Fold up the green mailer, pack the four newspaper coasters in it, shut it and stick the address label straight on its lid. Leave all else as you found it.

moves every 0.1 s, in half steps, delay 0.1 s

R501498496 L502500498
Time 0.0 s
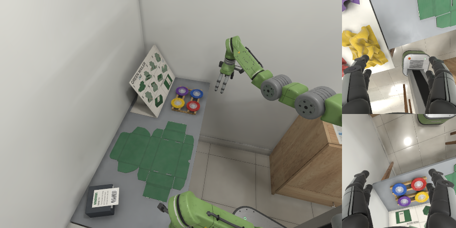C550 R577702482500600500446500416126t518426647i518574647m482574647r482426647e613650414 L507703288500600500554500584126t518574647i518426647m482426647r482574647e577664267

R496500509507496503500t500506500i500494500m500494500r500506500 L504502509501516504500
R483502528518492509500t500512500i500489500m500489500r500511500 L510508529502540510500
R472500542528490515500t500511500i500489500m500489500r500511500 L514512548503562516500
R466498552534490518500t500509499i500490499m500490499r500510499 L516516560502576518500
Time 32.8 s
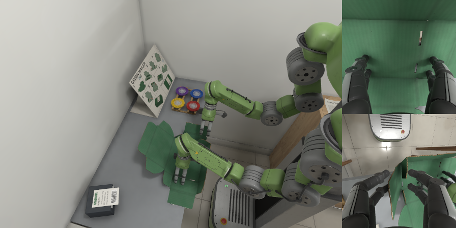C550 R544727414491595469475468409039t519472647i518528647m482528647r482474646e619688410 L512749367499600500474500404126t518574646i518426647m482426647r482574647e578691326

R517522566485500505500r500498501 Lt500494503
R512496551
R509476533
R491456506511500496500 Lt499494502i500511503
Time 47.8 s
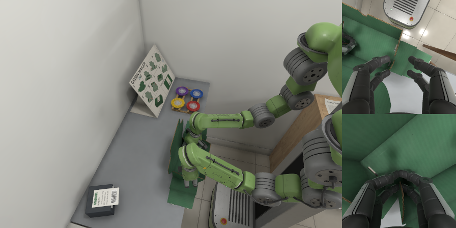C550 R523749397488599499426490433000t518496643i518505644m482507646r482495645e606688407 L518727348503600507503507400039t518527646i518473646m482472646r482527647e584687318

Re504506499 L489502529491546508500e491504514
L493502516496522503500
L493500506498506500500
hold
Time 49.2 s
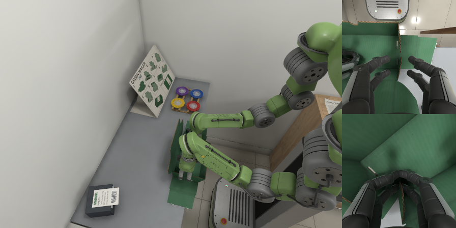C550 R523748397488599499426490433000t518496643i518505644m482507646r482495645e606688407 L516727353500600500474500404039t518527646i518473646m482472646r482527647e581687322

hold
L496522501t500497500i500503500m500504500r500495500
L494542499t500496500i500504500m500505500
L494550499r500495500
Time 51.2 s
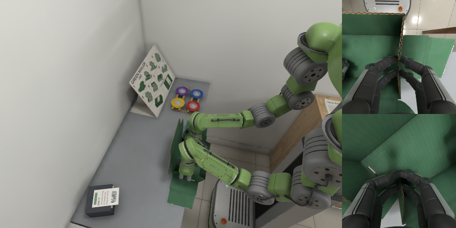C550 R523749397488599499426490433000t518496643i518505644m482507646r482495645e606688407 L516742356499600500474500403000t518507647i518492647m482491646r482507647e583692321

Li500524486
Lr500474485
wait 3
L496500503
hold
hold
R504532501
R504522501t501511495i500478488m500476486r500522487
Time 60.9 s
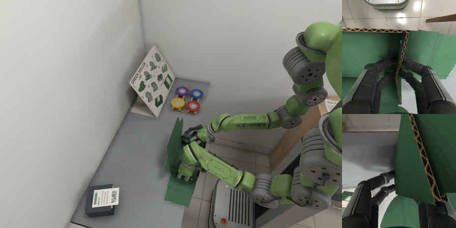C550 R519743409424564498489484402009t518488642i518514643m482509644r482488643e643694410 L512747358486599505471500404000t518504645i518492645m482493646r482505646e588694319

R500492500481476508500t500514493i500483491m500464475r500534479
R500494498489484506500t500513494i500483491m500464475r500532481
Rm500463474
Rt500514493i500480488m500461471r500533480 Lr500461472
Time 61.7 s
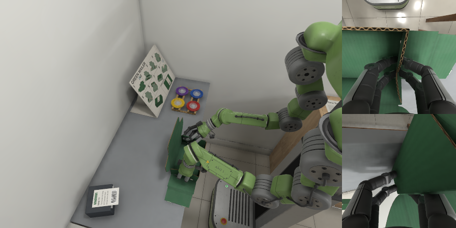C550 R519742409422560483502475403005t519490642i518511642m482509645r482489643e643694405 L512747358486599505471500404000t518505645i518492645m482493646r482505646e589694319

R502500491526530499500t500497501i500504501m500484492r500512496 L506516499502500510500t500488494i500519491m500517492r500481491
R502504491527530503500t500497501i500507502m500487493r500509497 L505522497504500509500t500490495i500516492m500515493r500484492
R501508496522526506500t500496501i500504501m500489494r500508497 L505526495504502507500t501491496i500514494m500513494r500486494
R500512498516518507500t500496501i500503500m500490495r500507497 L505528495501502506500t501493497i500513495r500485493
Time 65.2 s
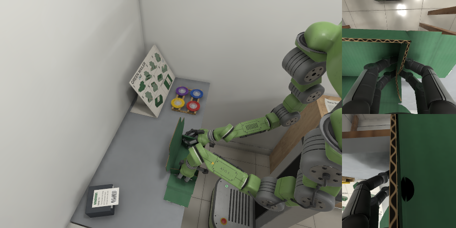C550 R519744409421557522473499404022t519482645i518520644m482509645r482487645e642694414 L512747358477597507470500405000t518506646i518492646m482492647r482506647e593695317

R502486498502504500500t500497502m500511502r500492502 L507496494t500501500i500499500m500499500r500501500
R508494498496504478500m500511502r500492502 L507484494t500502500i500498500m500498500r500502500
R512500498489504457500m500507501r500495501 L507470493502500500500t500502500i500498500m500498500r500502500
R515506493481502438500 L504456489509502492500t500506500i500494500m500494499r500508499
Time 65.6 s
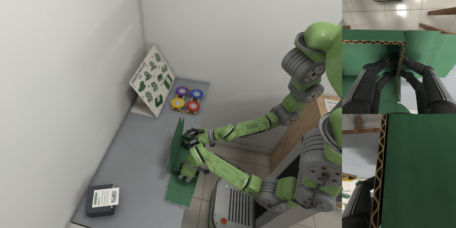C550 R520742409425561524470501405026t519479647i518521646m482519646r482481646e641694414 L513746358477597507470500405003t518508646i518490646m482490647r482508647e594695316

R516508491477500425500 L501446484517502482500t500512501i500488501m500489500r500513500
R518510490475500419500 L498440478530502467500t500517501i500483501m500485500r500517500
R518514490478500423500 L495438475538504458500m500487500
R517512492483500438500 L494456481529504470500i500493500m500492500
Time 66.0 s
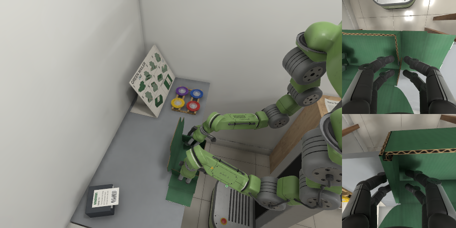C550 R525745407464592513469502405026t519479647i518521646m482522647r482479647e623692409 L514735355490597521470517406025t518520647i518479647m482480647r482520647e591692316

R513508495488500453500 L496480493512502487500
R512504498494500473500 L502494500
hold
R504498501
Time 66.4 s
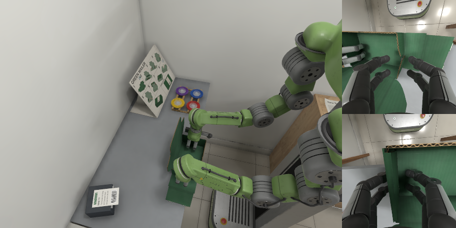C550 R528748406498600505470504405026t519479647i518521646m482522647r482479647e607688408 L513729353503594533472533410039t518527647i518472647m482472647r482527647e584689317

hold
hold
hold
L504500497
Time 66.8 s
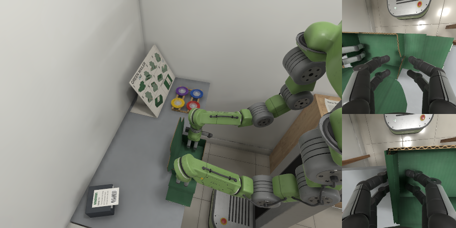C550 R529747406499600505470504405026t519479647i518521646m482522647r482479647e606688408 L513729353503594533472532410039t518527647i518472647m482472647r482527647e584689317

R506498501 L507498496
hold
hold
hold
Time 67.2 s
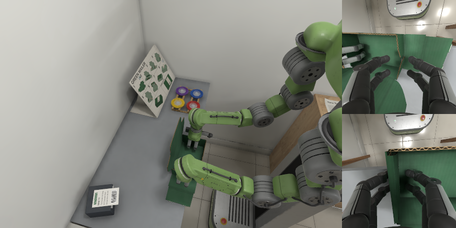C550 R529747406499600505470504405026t519479647i518521646m482522647r482479647e607688408 L514729352503594533472532410039t518527647i518472647m482472647r482527647e585689316

hold
R502500500502500500500t500504500i500497500m500496500r500503500 L513502473511500494500
R504500501504500499500t500506500i500496500m500495500r500505500 L526504448522500489500
R505500503504500499500t500506500i500496500m500495500r500505500 L531506441525500491500
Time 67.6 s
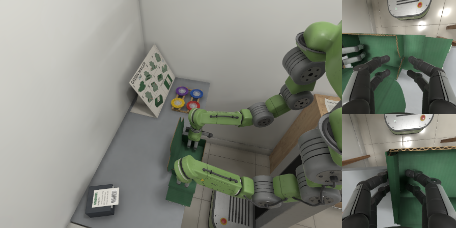C550 R529747406499600505470504405026t519479647i518521646m482522647r482479647e607688408 L514729352504594534472533410039t518527647i518472647m482472647r482527647e586689316

R506500507504500499500t500506500i500496500m500495500r500505500 L530508445523500491500
R507500513t500506500i500496500m500495500r500505500 L527512450520500490500
R506500521t500506500i500496500m500495500r500505500 L522514457519500492500
R509500533500498500500t500506500i500495500m500499500r500505500 L519518463517500492500
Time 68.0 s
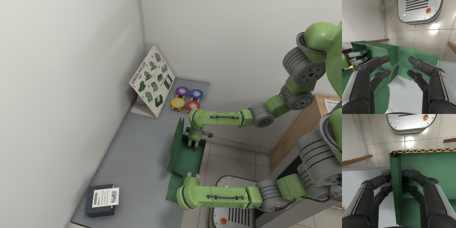C550 R530748407500600508470507405014t519486647i518516646m482516647r482484647e607688408 L521730340510586550475551418039t518527647i518472647m482472647r482527647e590688313

R512500540t500501499i500495500r500505500 L518520468513500493500
R513500544500496500500t500500499i500501500r500505500 L517522472511500494500
R513500542i500501500r500505500 L516524478509500494500
R510500529502498500500t500506498i500492497m500492497r500507497 L513524483507500496500
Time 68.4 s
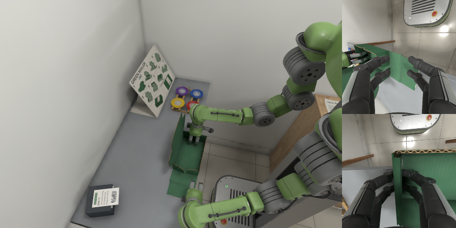C550 R532748415500600507472507404007t519490647i518514647m482515647r482490647e609688409 L525735332515578561479563425039t518527647i518472647m482472647r482527647e590688312

R505504513506498499500t500517492i500474488m500475488r500522487 L508524488506500499500
R502514502515498495500t500526485i500461476m500461476r500535475 L505528493504500499500
R501522496525500493500t500529482i500459472m500459472r500539471 L504534497
R501530494529502492500 L501544504
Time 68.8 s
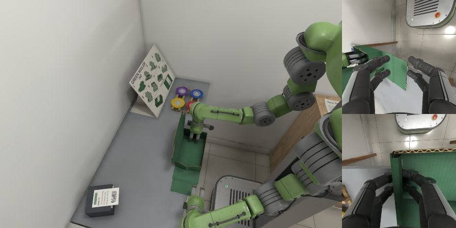C550 R532748419501599512474512404003t519492646i518512645m482512646r482493646e609689410 L527741329517574565480567429039t518527647i518472647m482472647r482527647e589690311

R503536493525502493500i500461474m500461474 L498552511
R504536497515500495500t500529481i500462475r500539471 L500538520
Ri500463476m500463476 L502516530
L506504542
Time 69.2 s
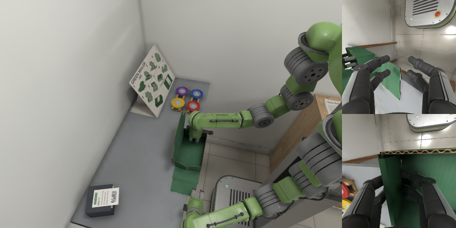C550 R532749418504596529474529408002t519490646i518509643m482509644r482491646e605688408 L527750331517574565480568429039t518527647i518472647m482472647r482527647e589693311

L510498547
L506486538496500501500
L500472522492500502500
L495452515488498502500
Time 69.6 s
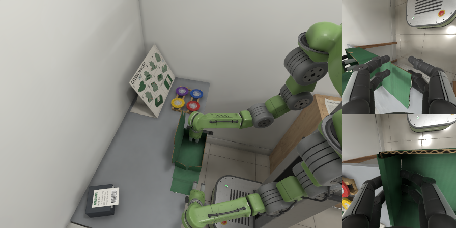C550 R532749418504595529474529408002t519490646i518508643m482509644r482490646e605689407 L529749339517575564479566428039t518527647i518472647m482472647r482528647e593693313

L495438517482498504500
L494432532475500505500r500500499
L495434546471502506500e505486503
L494438558467502509500e495490503
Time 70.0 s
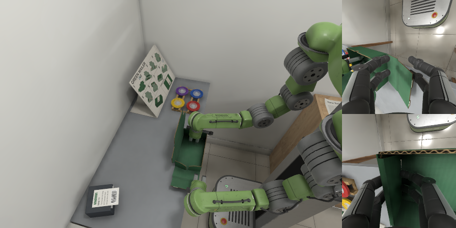C550 R532749418504595529474530408002t519490646i518508643m482508643r482490646e605689407 L529737342513584553478555419039t518527647i518472647m482472647r482529647e597690313

L496444570463500510500r500497499
L502454579465500509500
L510466582469500508500r500496499
L514478579475500505500
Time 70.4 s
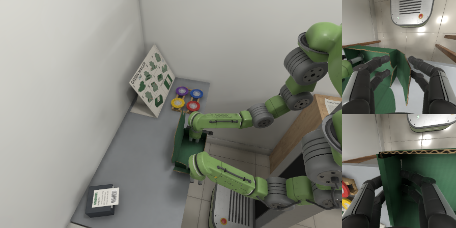C550 R532749418504595529474530408002t519490646i518508643m482509643r482490646e605689407 L529725355506596529475530408039t518527647i518472647m482472647r482530646e595687315

L512488567480500504500r500496500
L500498520496500501500
L486506470511500496500
R504534501 L479518435521500494500r500497500
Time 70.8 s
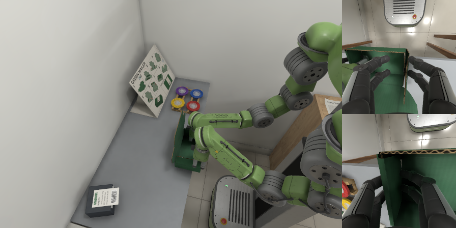C550 R532749418504596529474529408002t519490646i518508643m482509643r482490646e605689407 L532722366503599515474516405039t518527647i518472647m482472647r482528646e591685318

L473528420525500493500r500498500
L473542418527502492500
L473548420529502492500r500501500
L480530420533500493500
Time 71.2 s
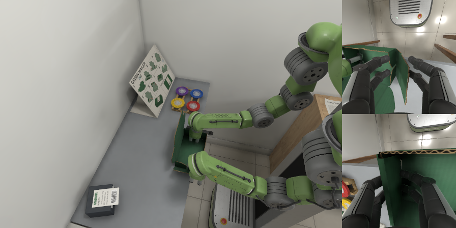C550 R532749418504595529474530408002t519490646i518508643m482508643r482490646e605689407 L528727351508594533475534409039t518527647i518472647m482472647r482526646e595687314

L486508421538498494500r500502500
L491496426536498497500e485496489
L493502436532498498500e479498488
L490542451524500497500e474510485
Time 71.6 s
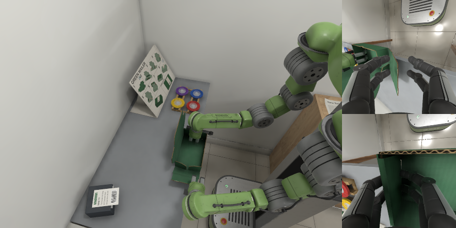C550 R532749418504595529474530408002t519490646i518508643m482508643r482490646e605689407 L525730336511583555477556421039t518527647i518472647m482472647r482527647e593688312

L489580464515500495500
L490582480509500496500
L493562493504500497500
L499532515
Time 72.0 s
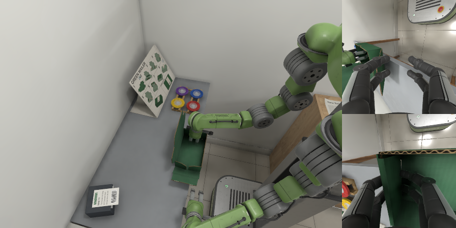C550 R532749418504595529474530408002t519490646i518508643m482508643r482490646e605689407 L524740326513571569479570432039t518527647i518472647m482472647r482528647e587691309

L504500532
L506468540
L504446540498500500500
L499444545494500501500
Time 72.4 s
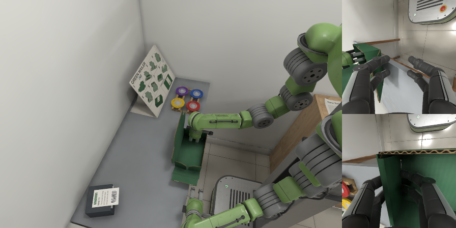C550 R532749418504595530474530408002t519490646i518508643m482508643r482490646e605689407 L525743330513570570480571432039t518527647i518472647m482472647r482528647e589692310

L493450555490500502500
L473454567487498505500
L452460577483498508500
L445468581484494511500
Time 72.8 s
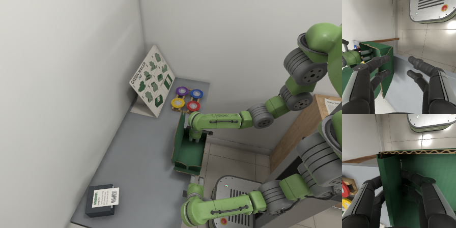C550 R532749418504595530474530408002t519490646i518508643m482508643r482490646e605689407 L525733339512575566478566428039t518527647i518472647m482472647r482528647e592689313

L449476582485490517500
L462484575486488521500
L475492568486488523500
L485502558491486524500
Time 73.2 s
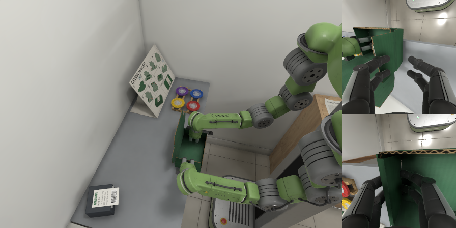C550 R532749418505595530474530408002t519490646i518508643m482508643r482490646e605689407 L514726357498584555476553419039t518527647i518472646m482472647r482528647e589690315

L495510548491486526500
L499514537488484531500
L502516530483484536500
L503520526481486538500i500496501
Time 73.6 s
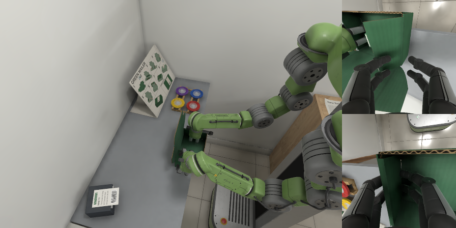C550 R532749418504595530474530408002t519490646i518508643m482508643r482490646e605689407 L512726367476585546475541412036t518527647i518475646m482472647r482528647e596693314

L501524524480488541500i500495502
R505532503494500499500 L500526522482490540500i500494502
R505530505488500500500 L500530520485492538500
R505528505482500502500 L499532516488494533500i500495501
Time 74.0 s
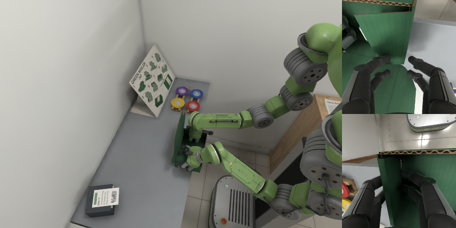C550 R532749418504596528474528408002t519490646i518508643m482508643r482490646e605689408 L512729372448580531475520405038t518527647i518474646m482472647r482528647e605695309

R506526507478500504500 L500536512490496531500
R506524507480500504500 L499538506491498526500
R503524505484500501500 L499536504492500520500t501500500i500499501
R503524504 L498526502494500509500i500501500
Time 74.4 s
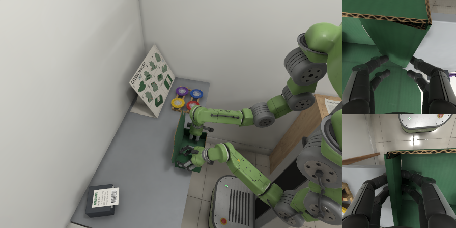C550 R532749419500599515474515405002t519491646i518509643m482510644r482491645e608689409 L512735374430568524474508404043t518528647i518469647m482472647r482528647e608696304

L498516500496500503500i500502500
Li500503500
Lt500498499i500503500
L497510496t500499499i500501499m500503500r500497500
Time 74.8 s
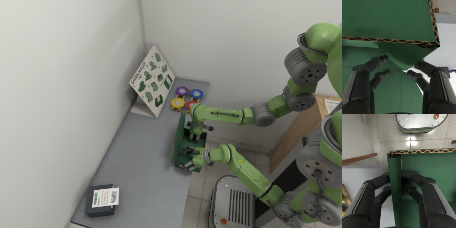C550 R532749419500599512474511404002t519491645i518509644m482510644r482492645e609689410 L512737374427564523474505404045t519529647i518469647m482472647r482528647e608696303

L497512495496502499500m500505500r500495500
L496514493494502499500m500505500
L496516491494502499500t500501500i500501500m500505500r500495500
L496514491496502501500t500501500i500501500m500505500r500501500
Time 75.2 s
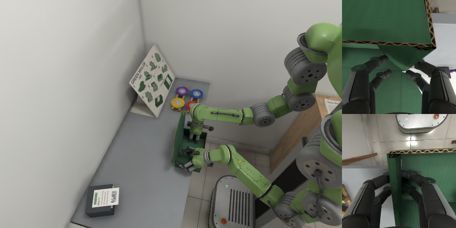C550 R532749419500599512474511404002t519491645i518509644m482510644r482492645e609689410 L512738374427565523473503404045t519529646i518468647m482476647r482524646e608696303

L496516491i500501500m500505500r500501500
L494516491496500499500m500505500
L494514491i500501500m500505500
L496512491m500505500
